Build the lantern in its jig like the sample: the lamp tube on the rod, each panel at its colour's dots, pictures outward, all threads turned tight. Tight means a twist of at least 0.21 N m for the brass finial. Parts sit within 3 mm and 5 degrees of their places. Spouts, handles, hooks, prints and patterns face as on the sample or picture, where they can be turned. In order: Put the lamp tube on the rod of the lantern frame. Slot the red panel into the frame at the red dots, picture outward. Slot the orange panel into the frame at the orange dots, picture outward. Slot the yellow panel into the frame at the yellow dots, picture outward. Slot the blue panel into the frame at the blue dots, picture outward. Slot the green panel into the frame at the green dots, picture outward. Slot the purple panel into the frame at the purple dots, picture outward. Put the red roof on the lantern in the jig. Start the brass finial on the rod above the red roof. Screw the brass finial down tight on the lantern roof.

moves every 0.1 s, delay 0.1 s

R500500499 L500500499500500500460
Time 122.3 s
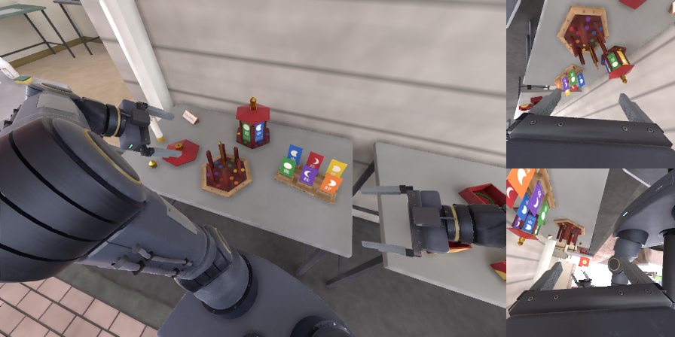C551 R563599297421552532481529406110e584534213 L445585350560565546469466589110e463529268

R500500499511493495500 L495500505502501503460
R500500499529481488500 L488501515505503507460
R499499500541473483500 L481503525507504512460
R499499500545471482500 L476505531508505515469
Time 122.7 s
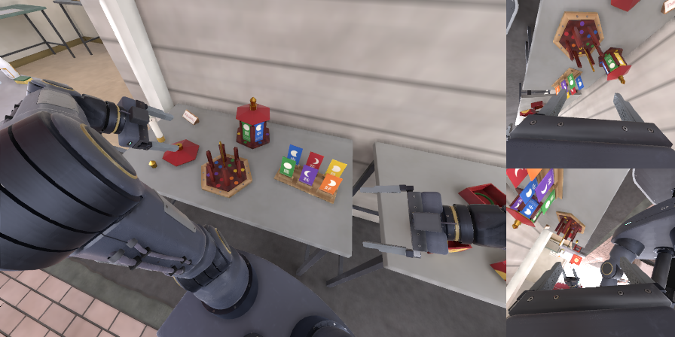C551 R563599297421552532502554416110e584534213 L442585354557567547474460588082e461529270

R500500500544471482500 L474507532508506516500
R500500499545470481500 L474508533509507517500
R507499497534478482500 L474508532508507517500
R518498494518491485500 L474507532508506517500
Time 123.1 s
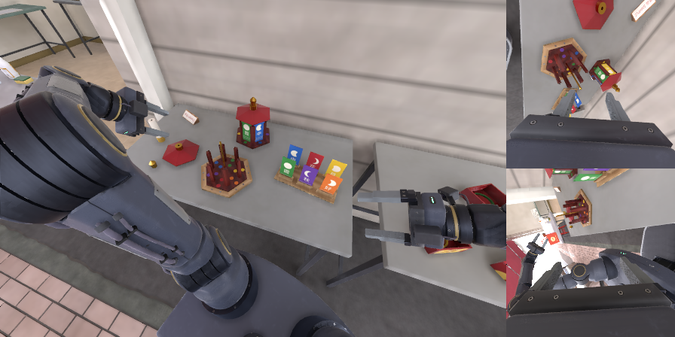C551 R563599297421552532545585473110e584534213 L431588368545574551493446584058e455529278

R529499493508500485500 L474508531507506517500
R535500491506503483500 L475509531506507517500
R539500490505503482500 L474510532506508517500
R540500490505503481500 L474510532505508517500
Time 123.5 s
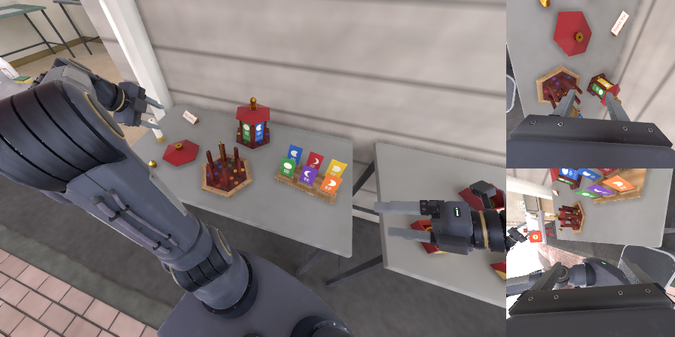C551 R576599294434564539564575485110e580533208 L420592381531578554516440578058e449531287

R540501490504503481500 L474511532505507518500
R539501489504502481500 L475511531504507518500
R541501489503502480500 L474512531504508518500
R540501489503502481500 L475512530503508517500
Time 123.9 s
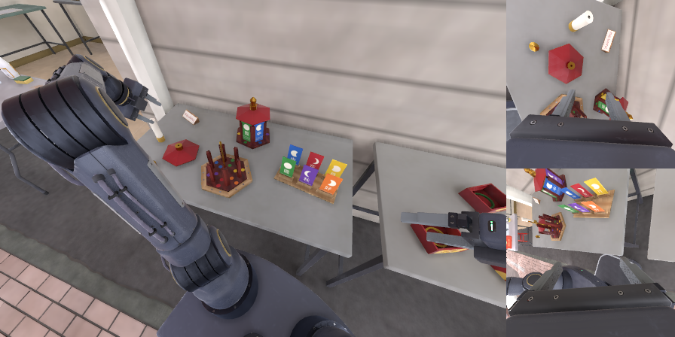C551 R593599290455577545582555487110e575533203 L409597395517582555540443572058e443535298

R540501489503502481500 L475514529502508517500
R541500489502501480500 L475515530502508518500
R539500489501501480500 L476516528501507518500
R540500488501501480500 L476517528500508518500
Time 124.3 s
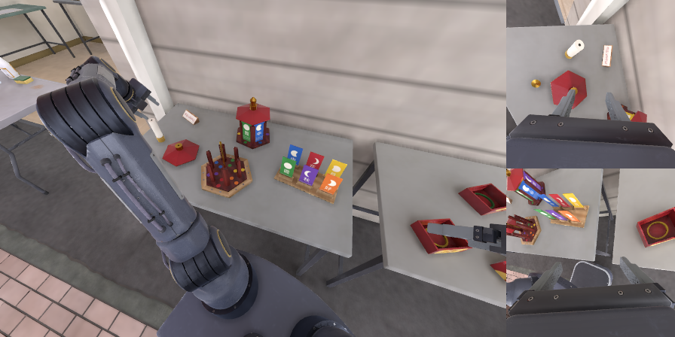C551 R612600285482585549595528487110e571533199 L397604409501583556564456563058e438542311

R539500488500502481500 L476518528500508518500
R534500490500501484500 L477519527499508518500
R526500492500501487500 L479521525499508518500e492520524
R519500494500501491500 L479524524498508518500
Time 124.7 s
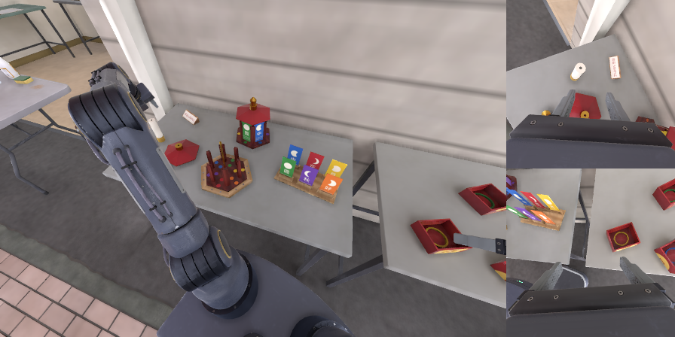C551 R626600282504587550599504486110e570533198 L387613421487582555580476555058e435551323

R510499496500500495500 L481524520498507516500
R504499498500500498500 L485524517498507515500
L489520511498505512500
L494514506498503508500
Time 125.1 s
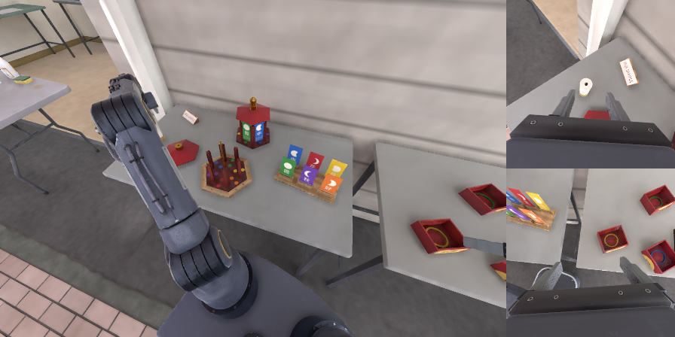C551 R629600281508586550599500485110e570533198 L381622428476581554588494548058e434557329

L498507502499502504500
L499501500
hold
hold
hold
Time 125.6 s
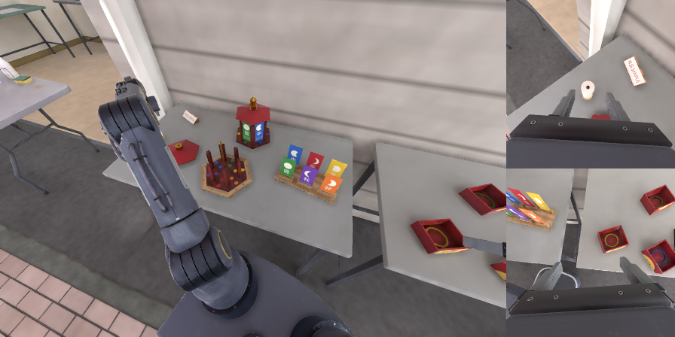C551 R628600281507586550599500485110e569533198 L380625430473580553589500546058e434560332

hold
hold
R501500498 L500498498
L500498497
hold
R500499498
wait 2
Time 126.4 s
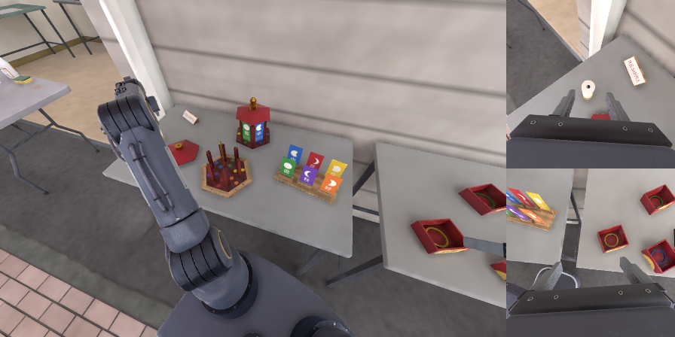C551 R629600281507586550599500485110e569533198 L380625429473580553589500546058e434559332

L497506502
L491517507500499500489
R500500499 L489525512
L491527513
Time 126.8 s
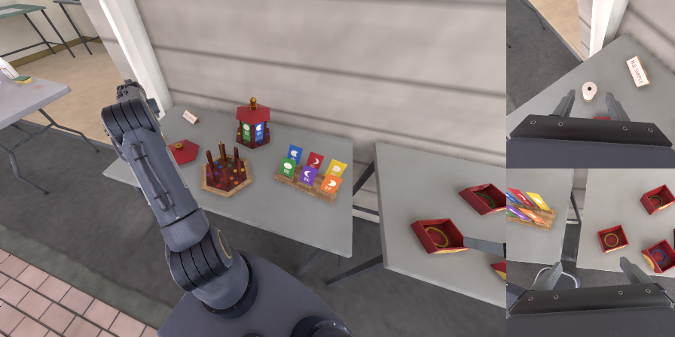C551 R629600281507586550599500485110e569533198 L377631432472580553589500546058e432565336

L494523511
L495517507
L497509504
hold
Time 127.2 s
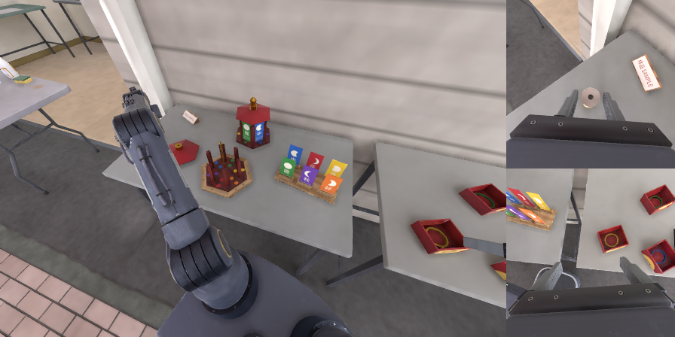C551 R629600281507586550599500485110e569533198 L375640436472580553589500546047e430573340

hold
L501498499500500500469
hold
hold
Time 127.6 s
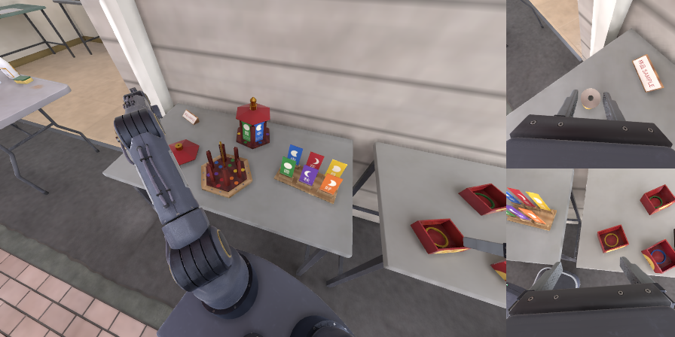C551 R629600281507586550599500485110e569533198 L375640436472580553589500546042e430573340

hold
hold
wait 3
L501483498500502500500
L503466497500505500500
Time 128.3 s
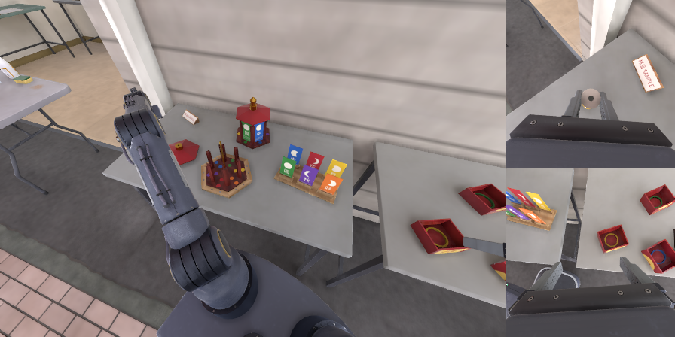C551 R629600281507586550599500485110e569533198 L375640436472580553589500546032e430573340

L507451495501508500500
L512449492500511500500
L519448488500513500500
L525452485500513500500
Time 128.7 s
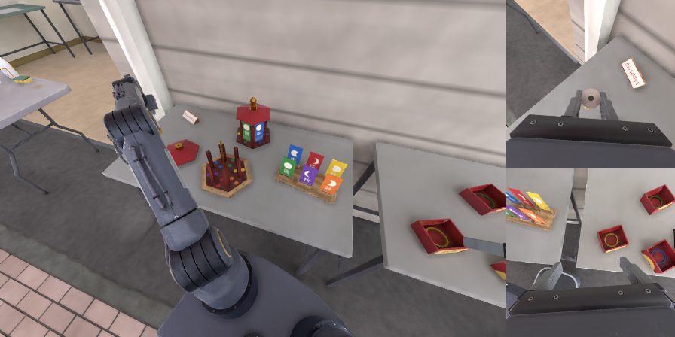C551 R629600281507586550599500485110e569533198 L379621434480580556594500534032e430563333

L532456481501513500500
L536460478500513500500
L539465476500513500500
L541469475500513500500
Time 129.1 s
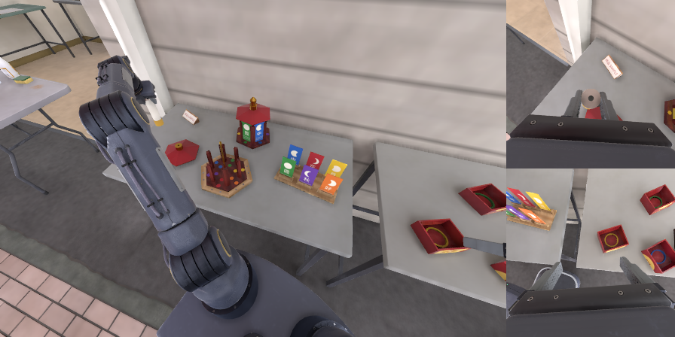C551 R629600281507586550599500485110e569533198 L390605428489580559598500519032e433553324

L543473473500513500500
L544475472500513500500
L545479471500513500500
L545482471500513499500
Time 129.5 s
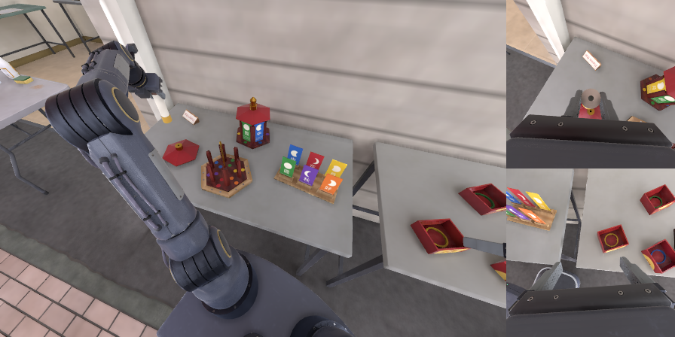C551 R629600281507586550599500485110e569533198 L408594417500580560600500500032e439541310

L546484471500513499500
L546486471500513500500
L547488470499513500500
L547490470499513500500
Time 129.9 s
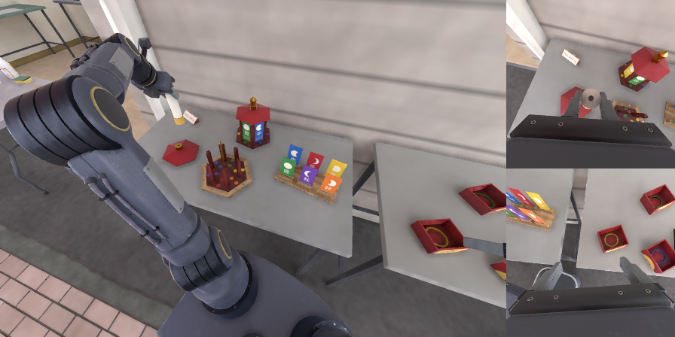C551 R629600281507586550599500485110e569533198 L427587406511580559598500481032e444534297

L548492469500513500500
L547494470500513500500
L548495469500514499500
L546498470500513499500e509497475
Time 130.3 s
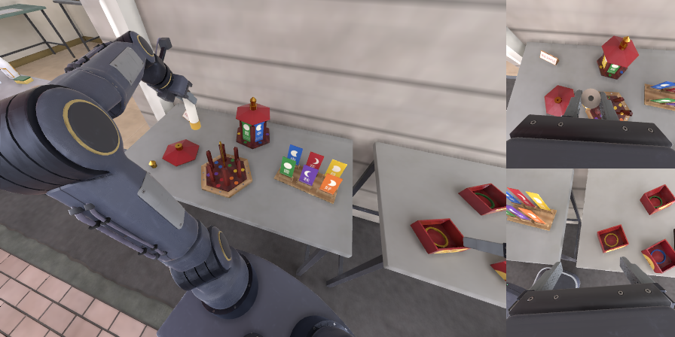C551 R629600281507586550599500485110e569533198 L447584394522580556593501463032e449531284

L541501473500511500500
L535503477500509500500
L525503483500507500500
L516503488500505500500
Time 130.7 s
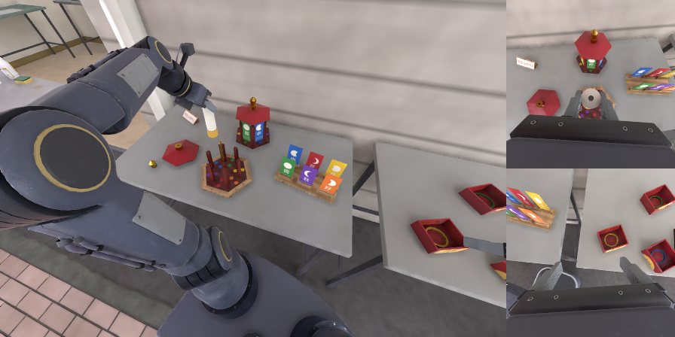C551 R628600281507586550599500485110e569533198 L465585383531580552586500449032e451530275

L507502494
hold
hold
hold
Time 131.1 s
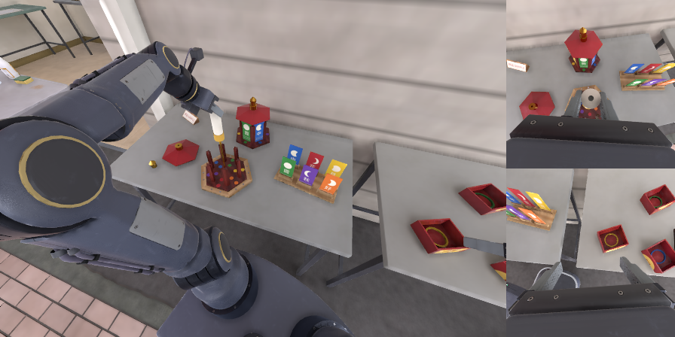C551 R629600281507586550599500485110e569533198 L469586380533580550583500445032e452530272

hold
hold
hold
L499500501
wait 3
L500505498499500499500
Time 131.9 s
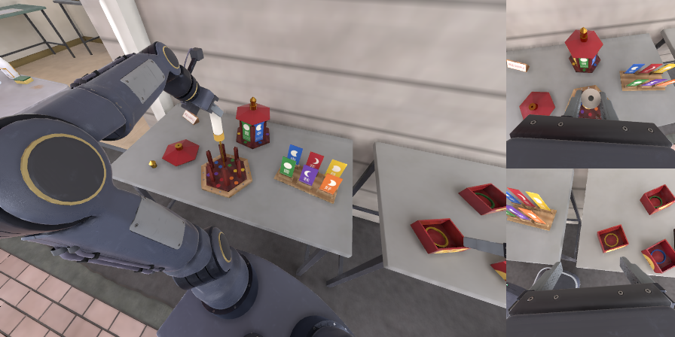C551 R629600281507586550599500485110e569533198 L469586380533580550583500445032e452530273

L500511497
L499513498
L499512498
L500516499
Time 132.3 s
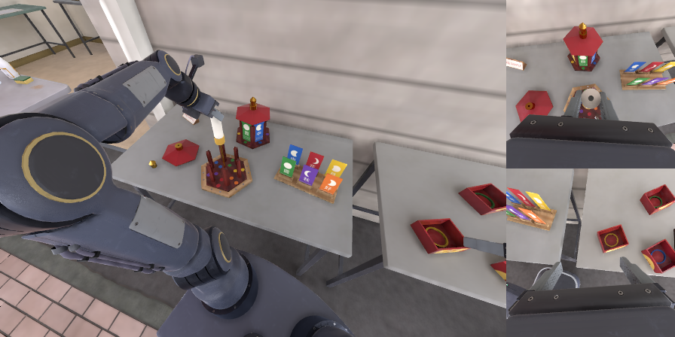C551 R629600281507586550599500485110e569533198 L469590380534580549583499445032e451530273

L500522500
L499528500
L499535499
L500538499
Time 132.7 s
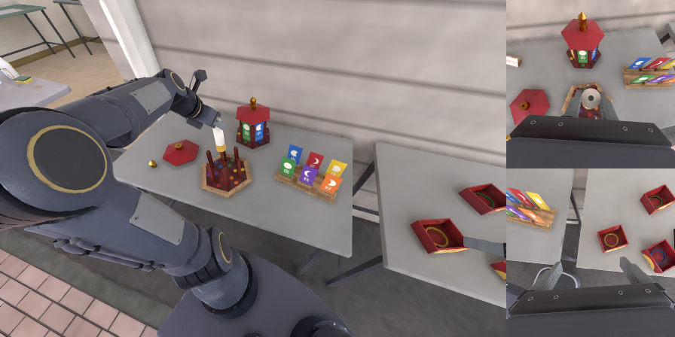C551 R629600281507586550599500485110e569533198 L469601380534580550583499445032e450530275

L500539499
L499538499
L500538499
L500537499
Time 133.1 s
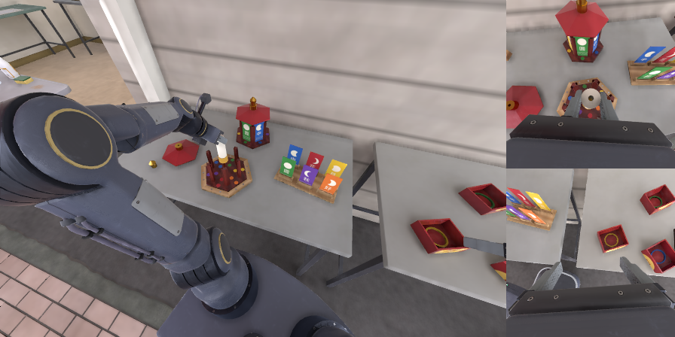C551 R629600281507586550599500485110e569533198 L469617380534580550584499445032e448531282

L500536499
L500529499
L499521499
L499515499
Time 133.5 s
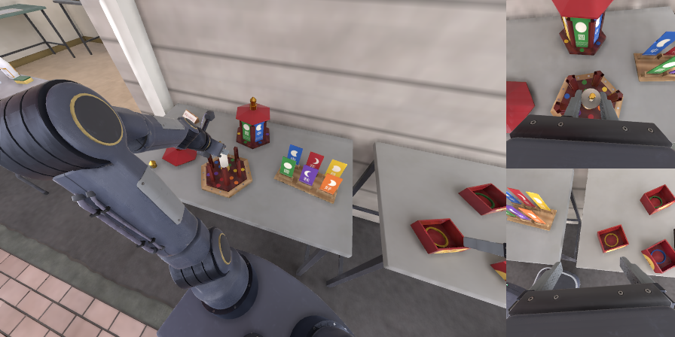C551 R629600281507586550599500485110e569533198 L469631379533580550584499445032e446533291

L499511499
L500506499
hold
hold
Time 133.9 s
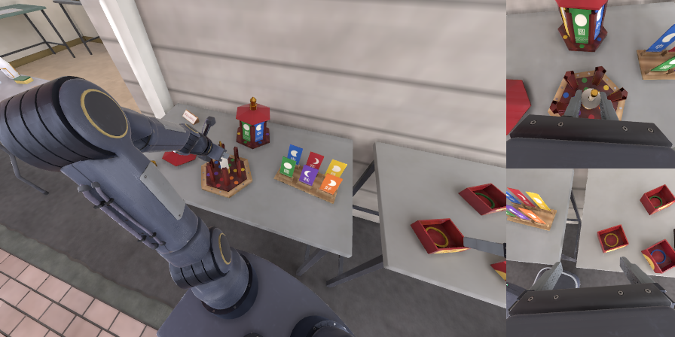C551 R629600281507586550599500485110e569533198 L469636379533580550584499445032e445534295

hold
hold
L499499500500500500517
hold
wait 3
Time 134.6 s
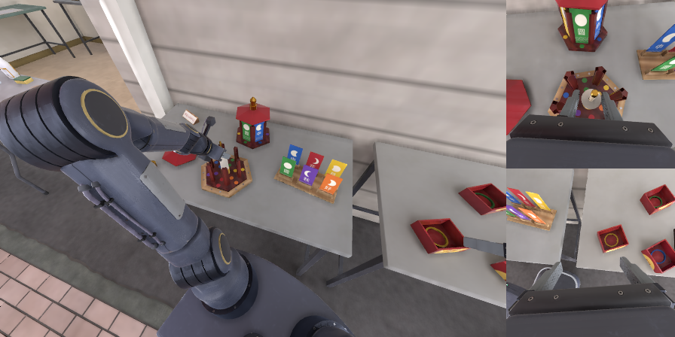C551 R629600281507586550599500485110e569533198 L469635380533580550584499445049e445534295

hold
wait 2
L497487494
L494474489500501500500
L495464489500505500500
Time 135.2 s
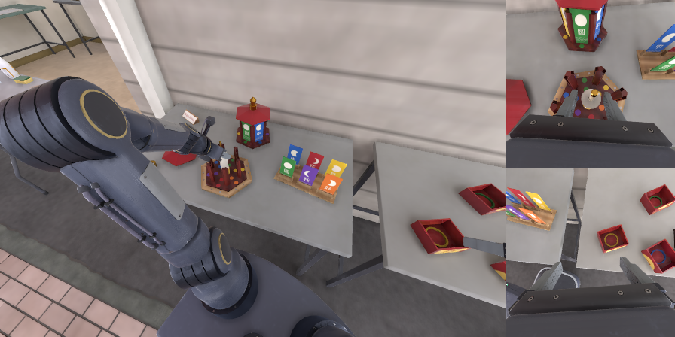C551 R629600281507586550599500485110e569533198 L468632378533580549583499445049e447532289

L499461492500510500500
L506457496499515500500
L514454498499518500478
L525458500500519501500
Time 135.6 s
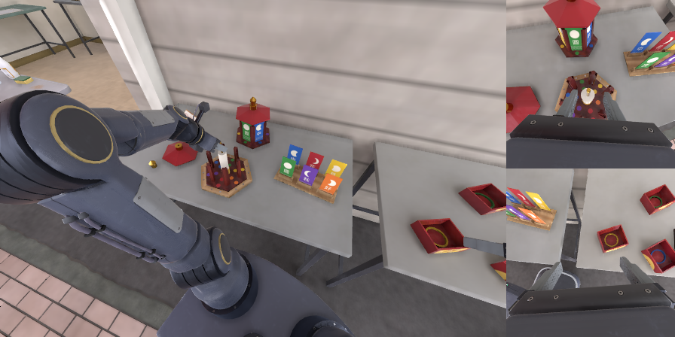C551 R629600281507586550599500485110e569533198 L468618376539580545576499435049e448531282

L535465501500519501500
L543476502499520501500
L547486503499519500500
L551495503500519500500
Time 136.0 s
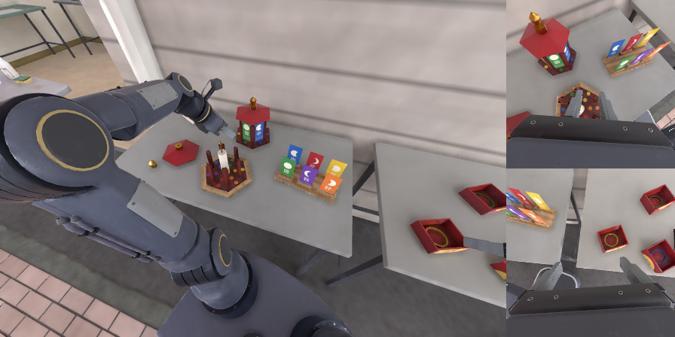C551 R629600281507586550599500485110e569533198 L484603376550582529552499414027e446532286

L551502502500519500500
L549508502500519500500
L549511502500519500500
L547514501501519500500e502512542
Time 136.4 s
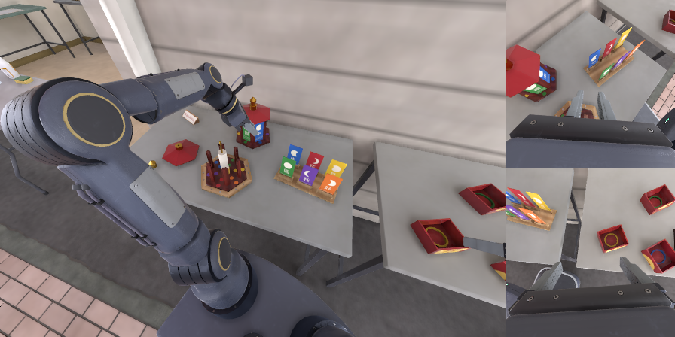C551 R628600281507586550599500485110e569533198 L505604378555582514526499404027e446535301

L547516501501519500500e505516545
L546517502500519500500
L546518501500519501500
L545519501501519501500
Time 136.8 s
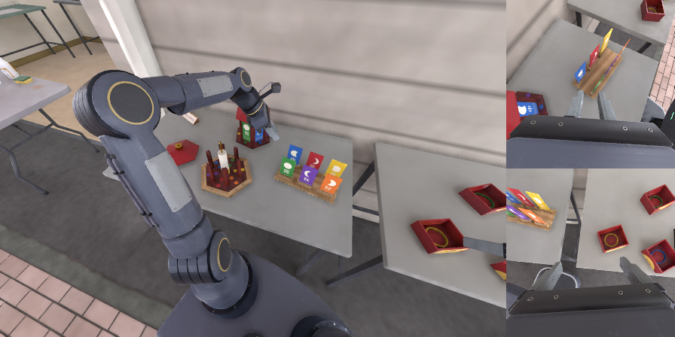C551 R628600281507586550599500485110e569533198 L523610379557582501502499400027e448540315

L544520501501518500500
L544520502500519500500
L543520502500518500500
L538518501501516500500
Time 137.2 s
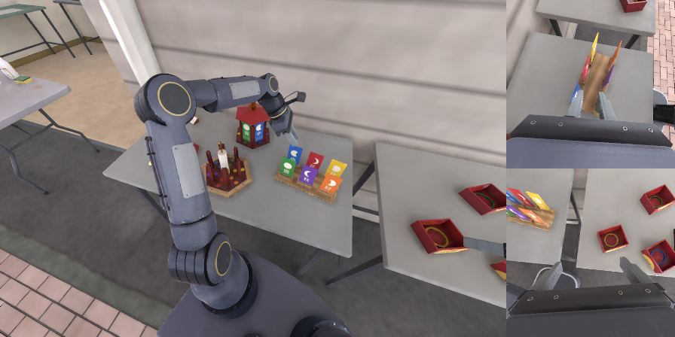C551 R628600281507586550599500485110e569533198 L542619380554583485474499403027e458550333

L533514501501514500500
L524509501501510500500
L515504500501506500500
L507501499500503500500
